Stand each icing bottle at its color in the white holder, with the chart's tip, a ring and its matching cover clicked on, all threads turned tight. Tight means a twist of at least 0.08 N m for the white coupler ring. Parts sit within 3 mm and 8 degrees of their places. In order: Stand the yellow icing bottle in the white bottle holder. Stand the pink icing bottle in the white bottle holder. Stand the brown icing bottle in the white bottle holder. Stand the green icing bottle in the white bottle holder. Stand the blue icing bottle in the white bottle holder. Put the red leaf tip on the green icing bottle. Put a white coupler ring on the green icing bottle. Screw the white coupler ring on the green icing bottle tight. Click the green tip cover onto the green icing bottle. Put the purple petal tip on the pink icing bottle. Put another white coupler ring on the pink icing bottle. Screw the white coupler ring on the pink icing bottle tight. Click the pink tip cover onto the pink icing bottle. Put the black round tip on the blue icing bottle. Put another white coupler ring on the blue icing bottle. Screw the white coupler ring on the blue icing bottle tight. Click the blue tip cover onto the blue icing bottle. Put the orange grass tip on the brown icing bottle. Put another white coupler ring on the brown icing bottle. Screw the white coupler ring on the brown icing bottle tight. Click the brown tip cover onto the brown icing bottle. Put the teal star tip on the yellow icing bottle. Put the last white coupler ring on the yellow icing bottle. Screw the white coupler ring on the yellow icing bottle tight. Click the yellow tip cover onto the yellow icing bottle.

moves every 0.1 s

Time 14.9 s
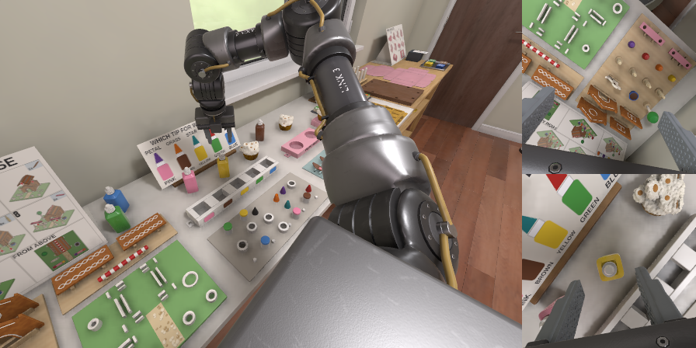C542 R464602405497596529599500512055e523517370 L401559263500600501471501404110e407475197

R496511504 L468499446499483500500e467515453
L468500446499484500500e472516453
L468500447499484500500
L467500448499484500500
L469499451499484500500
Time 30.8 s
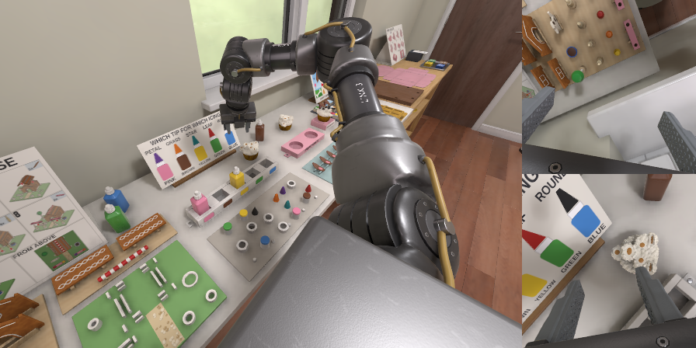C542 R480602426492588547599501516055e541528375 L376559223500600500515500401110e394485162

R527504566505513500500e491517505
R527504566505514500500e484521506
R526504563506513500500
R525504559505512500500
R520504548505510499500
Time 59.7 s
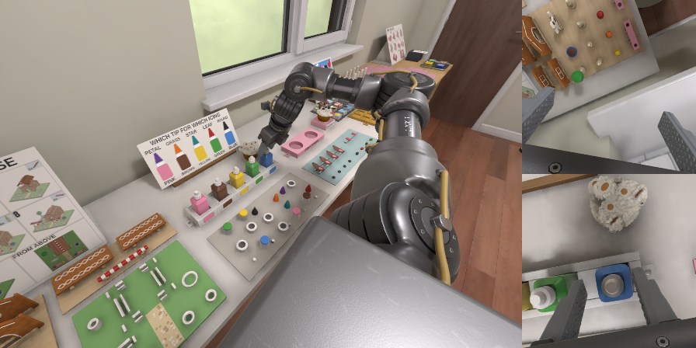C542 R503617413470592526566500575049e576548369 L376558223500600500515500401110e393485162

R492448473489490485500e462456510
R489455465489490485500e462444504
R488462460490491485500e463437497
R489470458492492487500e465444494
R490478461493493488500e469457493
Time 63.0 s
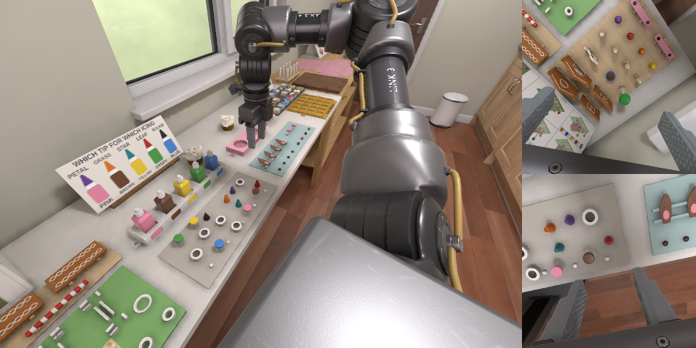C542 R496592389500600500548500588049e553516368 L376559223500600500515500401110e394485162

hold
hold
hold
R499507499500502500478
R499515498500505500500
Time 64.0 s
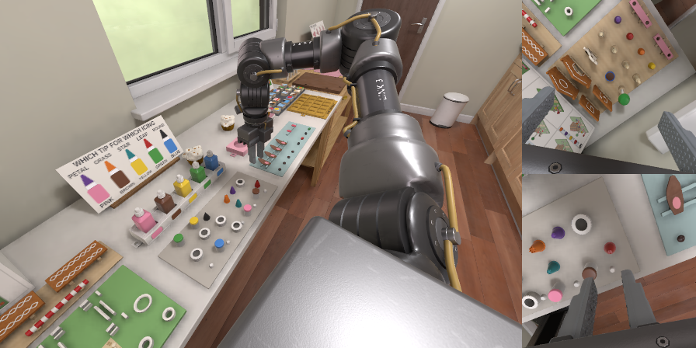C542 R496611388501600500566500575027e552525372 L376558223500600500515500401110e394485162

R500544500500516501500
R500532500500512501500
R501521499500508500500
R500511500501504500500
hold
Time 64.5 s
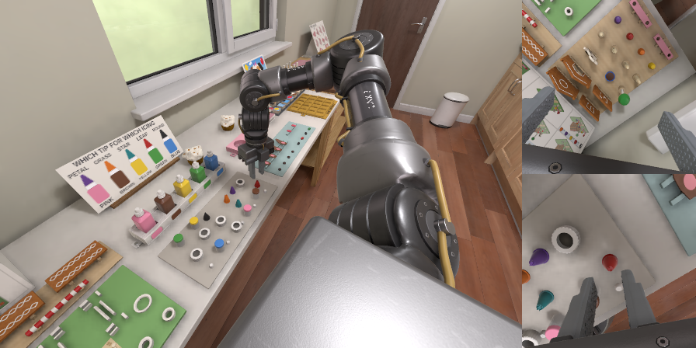C542 R496625388501600500579500562027e550533375 L376558223500600500515500401110e394485162

hold
hold
R501506500e502510502
R501514501e502516503
R502522501e500520504
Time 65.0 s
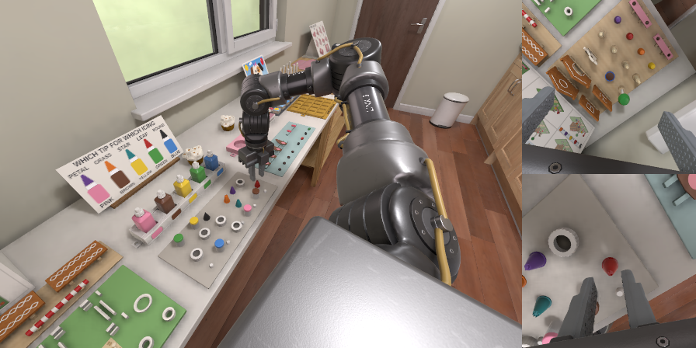C542 R496629389500600500579500562027e551536376 L376558223500600500515500401110e394485162

R501525501e499517503
R500523500e499516503
R500518500e499513502
R500509500e500507501
Re501505501
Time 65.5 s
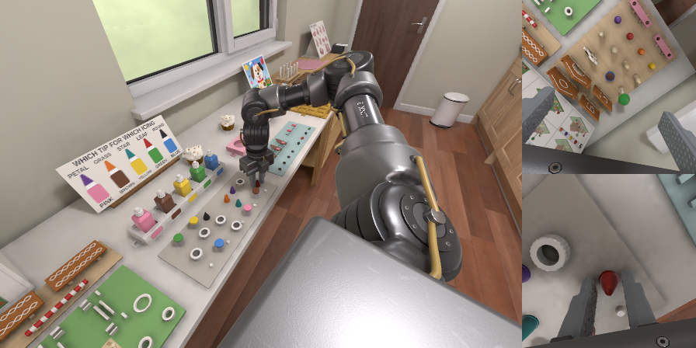C542 R496637389500600500579500562027e550542377 L376558223500600500515500401110e394485162

hold
R500500500500500500486
hold
hold
R500499500
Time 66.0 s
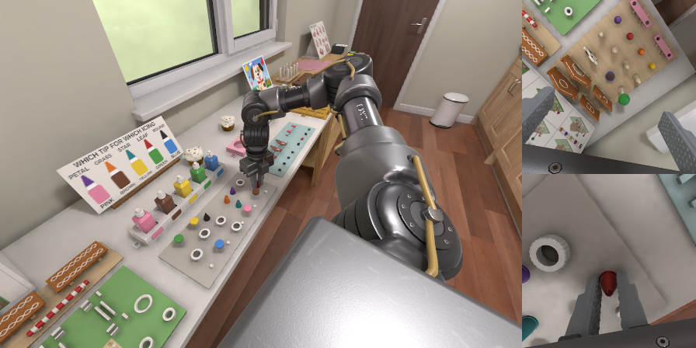C542 R496638389500600500579500562018e550544377 L376559223500600500515500401110e393485162

hold
hold
R500500500500500500495
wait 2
R496492500
R491484500
R477476501
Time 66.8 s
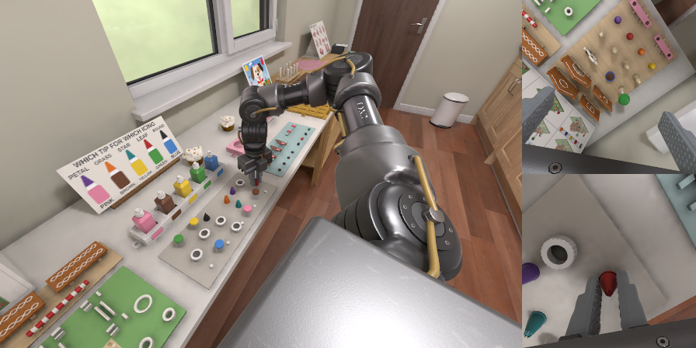C542 R494635389500600500579500562018e549543377 L376559223500600500515500401110e393485162

R464474502
R451470503e455478499
R446468503
R444467503
R445467503
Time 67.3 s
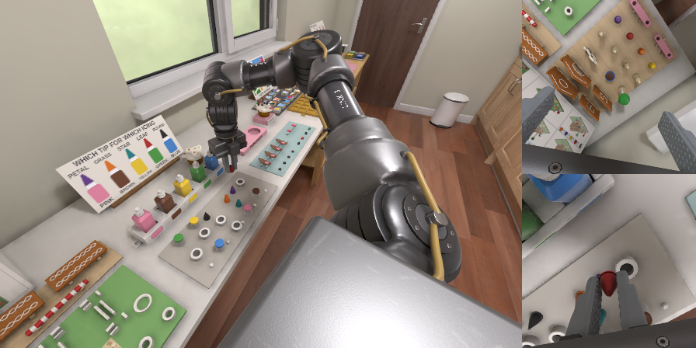C542 R471619391500600500579500562018e530533376 L376558223500600500515500401110e394485162

R444468503
R445468503
R448472503e445478479
R454477503e451482478
R468491503e464492484
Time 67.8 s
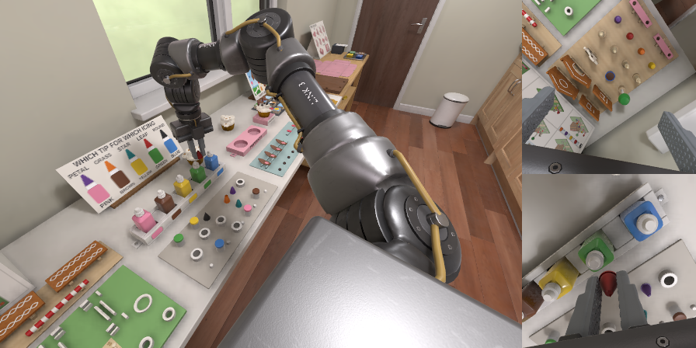C542 R447606392500600500579500562018e504524368 L376559223500600500515500401110e394485162

R482505501
R495511501
hold
hold
hold
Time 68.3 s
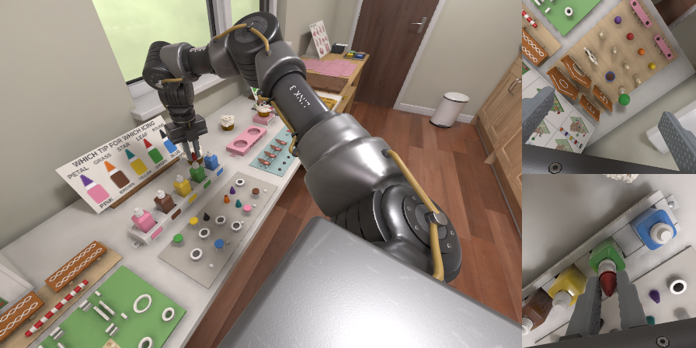C542 R444609392500600500579500562018e498526366 L376558223500600500515500401110e394485162

hold
hold
R499504501
R499508501
R499510500
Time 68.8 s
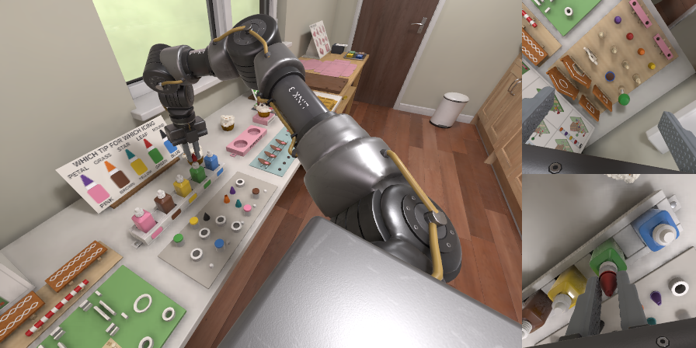C542 R443610392500600500579500562018e498526367 L376558223500600500515500401110e394485162

R499509500
R500508499
R500508500
hold
R500502500500500500511
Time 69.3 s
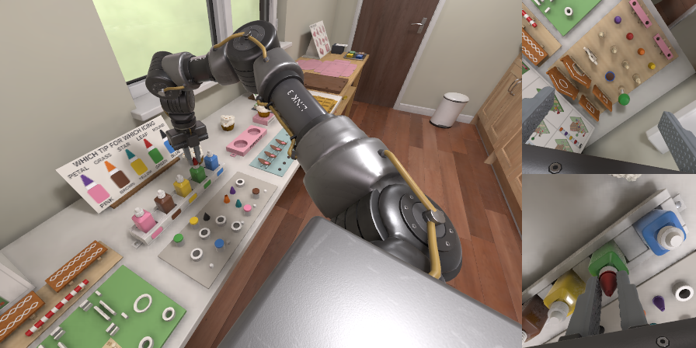C542 R443614392500600500579500562018e497529367 L376558223500600500515500401110e394485162

hold
hold
R500500500
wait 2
R500491500
R500481500500499500500
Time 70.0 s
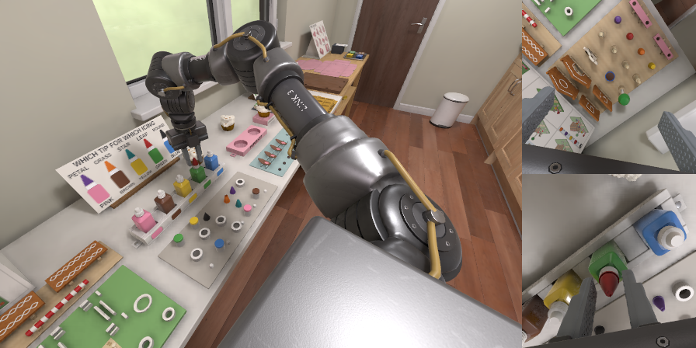C542 R443614392500600500579500562029e498528367 L376558223500600500515500401110e394485162

R501469498500493501500
R504467494500485500512
R512474485500474500500
R520488474500467500500
R530505463499463500500
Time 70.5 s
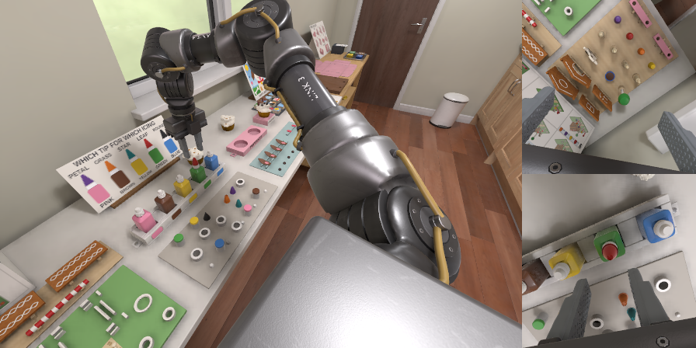C542 R447602387500600500557500582041e504519367 L376559223500600500515500401110e394485162

R534518457499463500500e539496510
R536525453499464500500
R536527452500464500500
R536526453500464500500
R536526453500464500500
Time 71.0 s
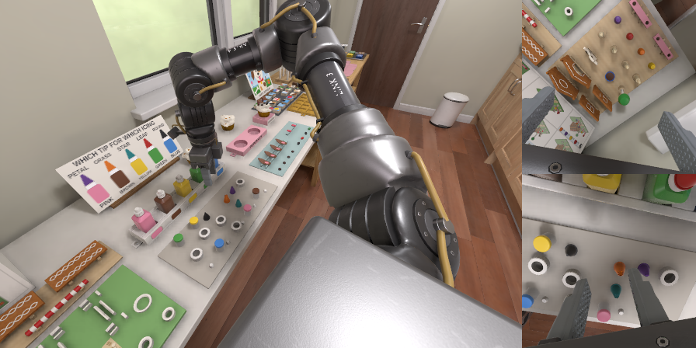C542 R463612366500600501501499600041e520520371 L376558223500600500515500401110e394485162

R535525454499465500500
R534524456499467499500e511518508
R529521462499471499500
R523517469499477500500
R516514479499483500500
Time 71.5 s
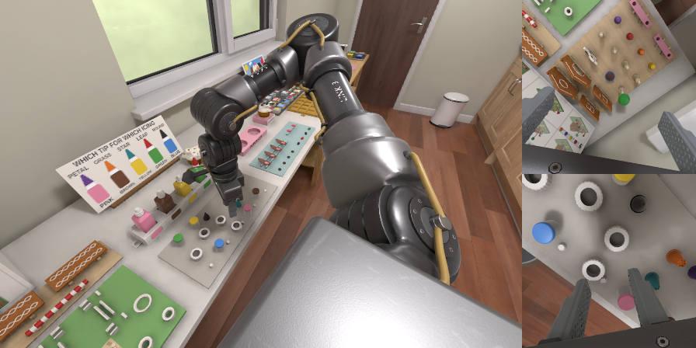C542 R478623347500600500452500588041e525527374 L376558223500600500515500401110e394485162

R509512487500488500500
R504508495
R501503498500498500500
R500500500
hold
hold
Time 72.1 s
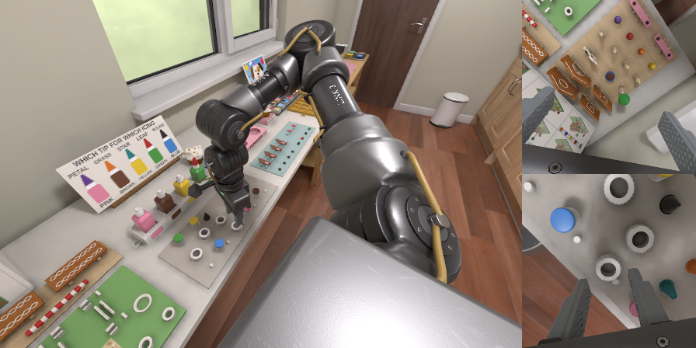C542 R480626344500600500443500582041e525529375 L376558223500600500515500401110e394485162

R501507500
R502514500
R502522500
R501524500
R501523500e497523505
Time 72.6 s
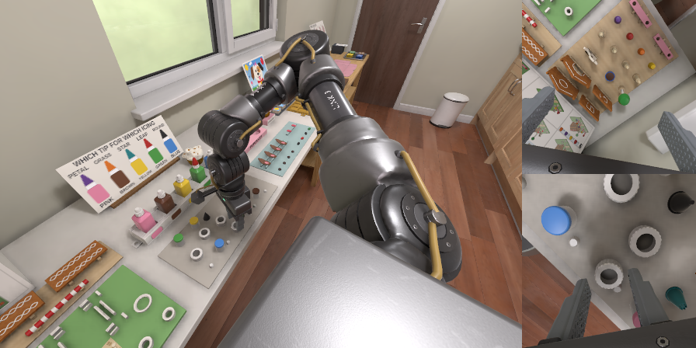C542 R481633344500600500443500582041e523534376 L376558223500600500515500401110e394485162

R501518500e499521504
R501510500
hold
R500500500
R500500500500499500485
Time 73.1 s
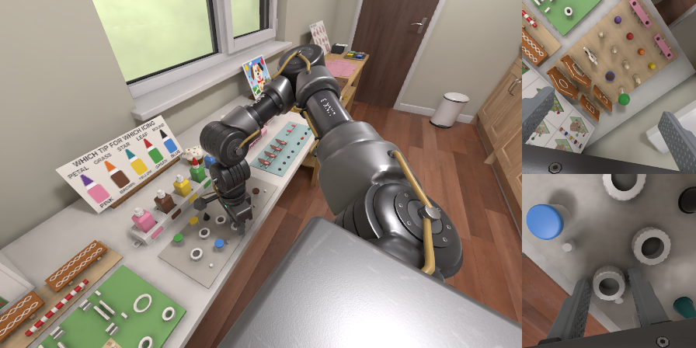C542 R481637344500600500443500582041e523540377 L376558223500600500515500401110e394485162

hold
hold
hold
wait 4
R500490500
R499480501500499500500
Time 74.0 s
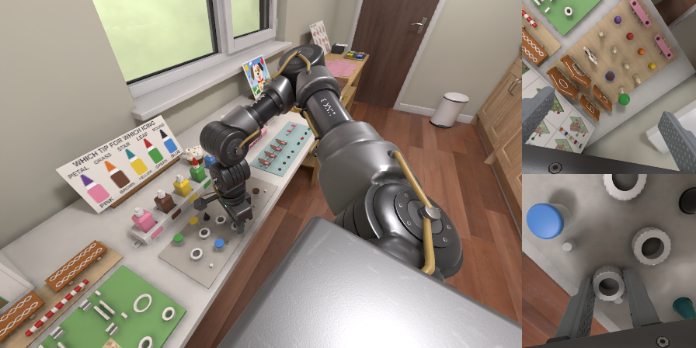C542 R481637344500600500442500582031e523539377 L376558223500600500515500401110e394485162

R494466506500496500500
R489459514500493500500
R478460527500491500500
R469466540500491499500
R464473547500491499500e487483494
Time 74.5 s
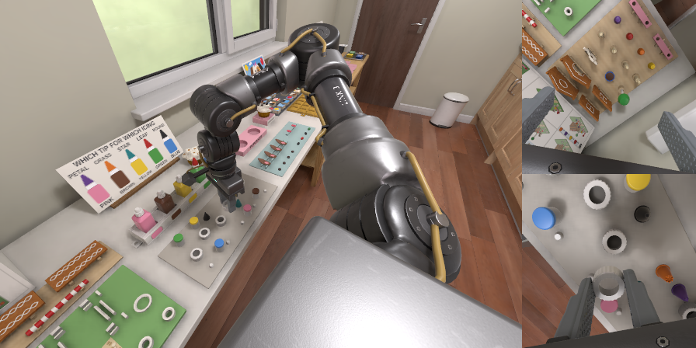C542 R475621351500600500435500576031e526529375 L376558223500600500515500401110e394485162

R462475549500491500500e483483493
R462475549501491501500
R462475548501491500500
R462475548501490500500
R462477548501490500500
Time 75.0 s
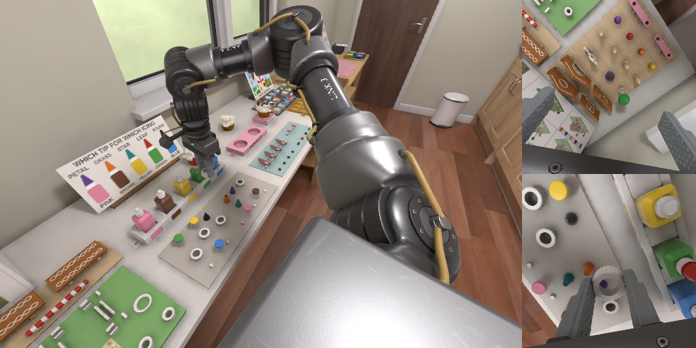C542 R456608376500600499423501564031e514523371 L376558223500600500515500401110e394485162

R465480546501491500500
R469485540501492500500
R479498527501493500500
R488510515501495500500
R496512506501497500500
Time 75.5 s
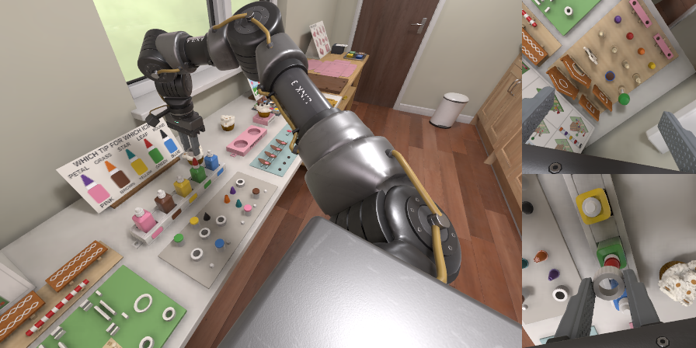C542 R444604392500600499416501554031e498522365 L376559223500600500515500401110e394485162

hold
R501501501
hold
hold
R500505499
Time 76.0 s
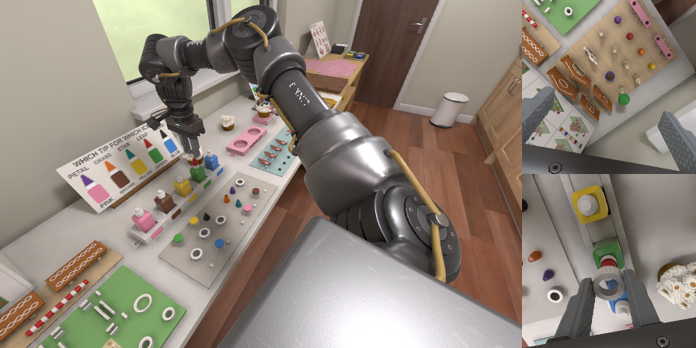C542 R443605392500600500415500553031e498523365 L376559223500600500515500401110e394485162

R500510499
R501515500
R501516500
R501515500
R500514499
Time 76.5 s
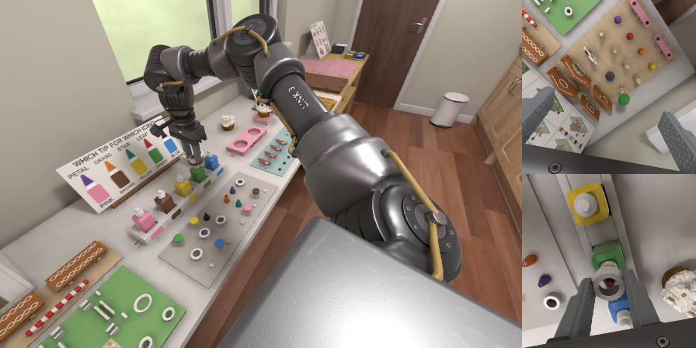C542 R444611392500600500415500553031e498527367 L376559223500600500515500401110e394485162

R499510500
R500508500500504500500
R500505500500524500500
R501502500500547500500
R500501500500562500500e502509503
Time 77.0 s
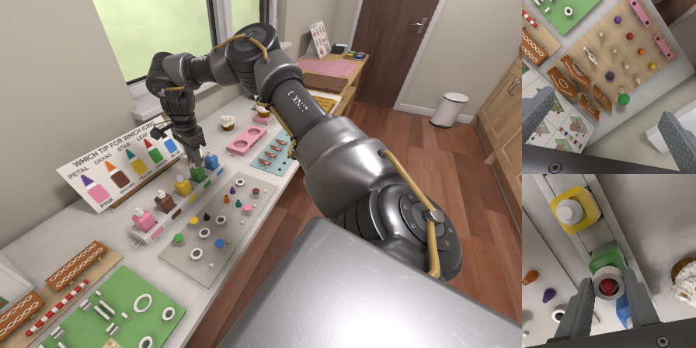C542 R443615392500600500433500574031e498530368 L376559223500600500515500401110e394485162

R500502500500568500500e501503501
R500501500500568500500
R500501500500568500500e501501501
R500502500500567500500e500500500
R500501500500568500500e500500500
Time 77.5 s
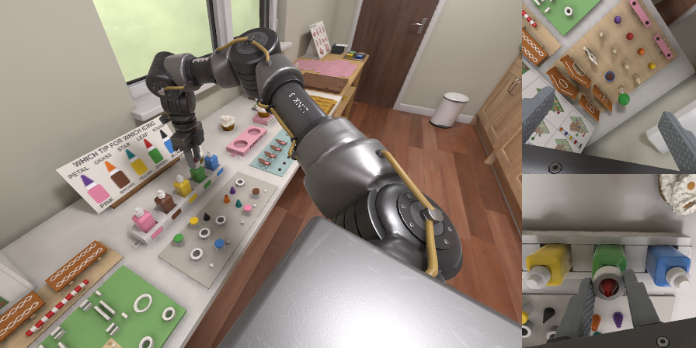C542 R443615392500600500536500593031e498531368 L376559223500600500515500401110e394485162

R500501500500567500500e500501500
R500501500500568500500e500500500
R500501500500567500500
R500501500500567500500e500500500
R500501500500567500500e501500500
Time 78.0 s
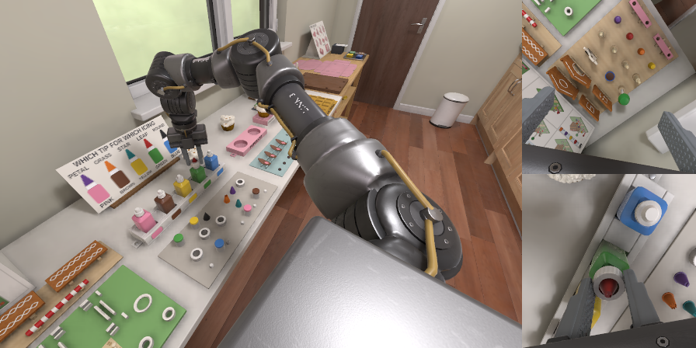C542 R443615392500600500598500522031e498532369 L376558223500600500515500401110e394485162

R500501500500568500500e499498499
R500501500500568500500e499500500
R500501500500567500500e500501500
R500501500500567500500e499500500
R500501500500567500500e500501500
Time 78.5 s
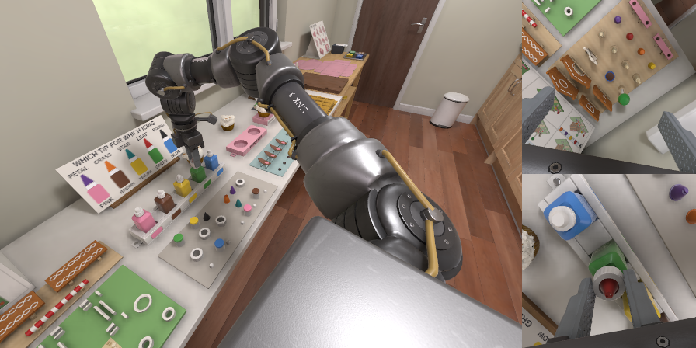C542 R443615392500600500564500423031e498531368 L376558223500600500515500401110e394485162

R500501500500568500500e500500500
R500501500500568500500e500500500
R500501500500567500500e500500500
R500501500500567500500e500501500
R500501500500567500500e500504501
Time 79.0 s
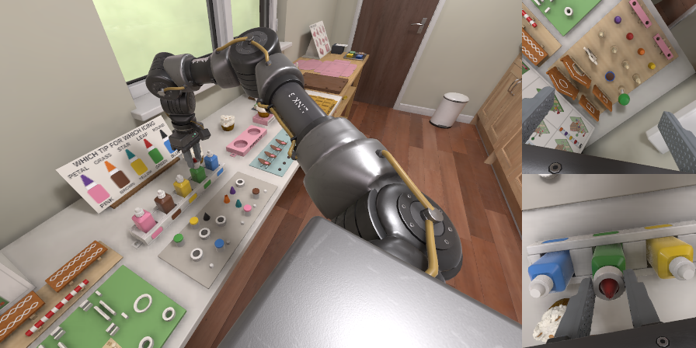C542 R443615392500600500451500413031e498531368 L376558223500600500515500401110e394485162

R500501500500563500500e500500500
R500501500500543500500
hold
R500501500500505500500
hold
